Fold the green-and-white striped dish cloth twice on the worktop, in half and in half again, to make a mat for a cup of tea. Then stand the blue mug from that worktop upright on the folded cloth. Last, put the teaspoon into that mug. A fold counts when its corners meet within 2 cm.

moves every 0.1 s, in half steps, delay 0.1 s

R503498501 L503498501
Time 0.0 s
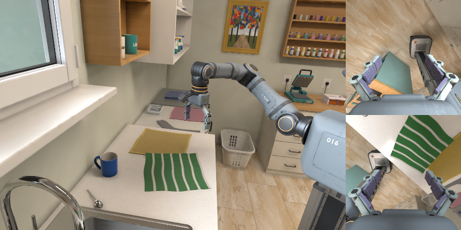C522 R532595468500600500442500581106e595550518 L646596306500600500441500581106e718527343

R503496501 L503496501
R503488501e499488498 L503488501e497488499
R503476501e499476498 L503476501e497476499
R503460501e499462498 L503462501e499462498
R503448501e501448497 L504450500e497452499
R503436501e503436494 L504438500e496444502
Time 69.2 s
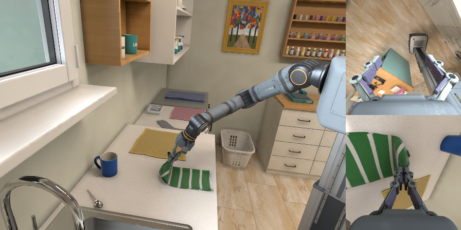C522 R510645475452587511414451512002e599578517 L646542306500600500441500581106e718473343

R562466488506500546500
R566472488508500545500
R572480487506500542500
R584498488505502536500
R596514488504502529500
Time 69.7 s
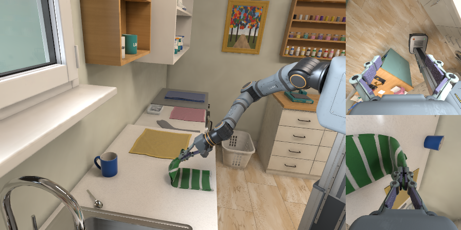C522 R523640472427567514433426509002e608573526 L646542306500600500441500581106e718473343

R603534489503502523500
R605546490505502518500
R601558490
R589562489502500508500
R571556492
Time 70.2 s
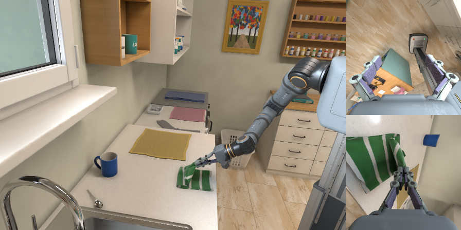C522 R542648470419556516444417508002e637588519 L646542306500600500441500581106e718473343

R549544495
R529526499500500500500
hold
R505504502
hold
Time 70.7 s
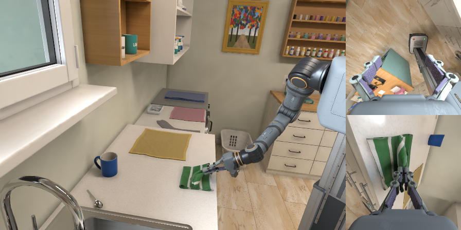C522 R550655469418555516445417508002e652592511 L646542305500600500441500581106e718473343

hold
hold
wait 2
R499498503
R497498504
hold
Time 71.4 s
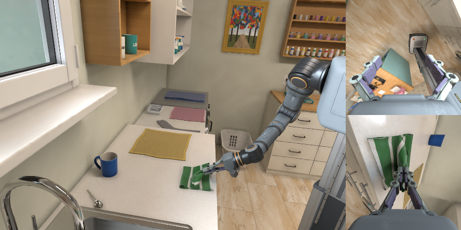C522 R550655469418555516445417508002e652592511 L646542305500600500441500581106e718473343

hold
hold
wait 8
R511502494
R519506488
R531516482499500498500
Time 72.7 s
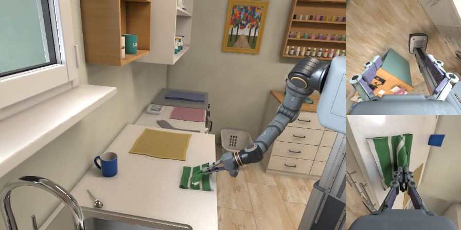C522 R550655469418555516445417508002e652592511 L646542305500600500441500581106e718473343

R535524477
R531528482
R519526488500500500527
R509516495
hold
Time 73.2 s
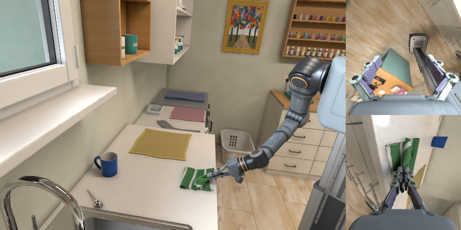C522 R556660465419556516445417508002e659595503 L647542305500600500441500581106e718473343

hold
hold
hold
hold
R507496501
R513490500
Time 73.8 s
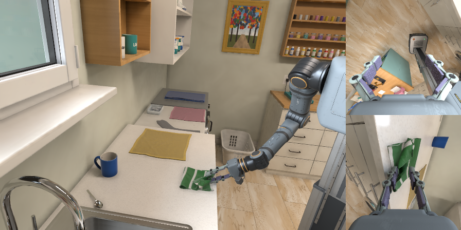C522 R556661465419556516445417508030e660595502 L646542305500600500441500581106e718473343

R524478499
R529464494
R519454481
R503452467
R478460449
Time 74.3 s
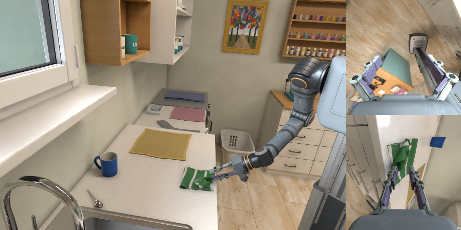C522 R560655463419556516444417508030e664593502 L646542306500600500441500581106e718473343

R462470436
R460480440
R469488453
R482494474
hold
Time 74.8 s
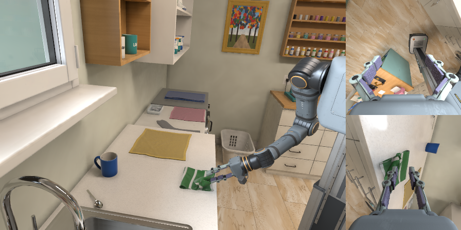C522 R553650452419556517445417508030e664599490 L646542305500600500441500581106e718473343

hold
hold
hold
hold
hold
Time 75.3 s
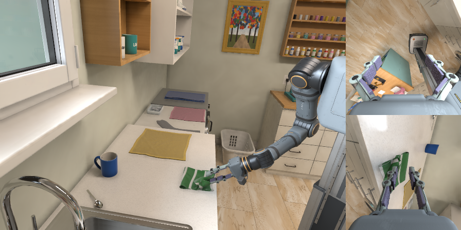C522 R553650451419556516445417508030e663600488 L647542305500600500441500581106e718473343

hold
hold
hold
R498500505497502495500
R496502509494504489495
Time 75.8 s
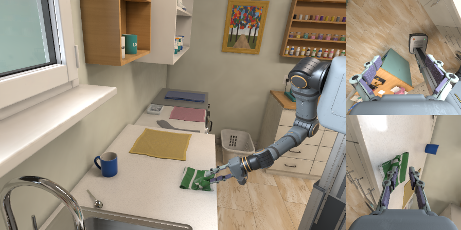C522 R553650451419556516445417508030e663600488 L647542305500600500441500581106e718473343

R488504515488510481500
R484506522484516474490
R480506526481520467500
R479504529478520462492
R479506529477522460500
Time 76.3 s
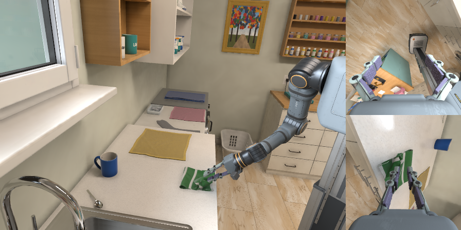C522 R550651454430569517434428520018e654601495 L646542305500600500441500581106e718473343

R479506529477522460496
R478506527477522460500
R480506526477522460497
R480504526477522460500
R481504528475522461500
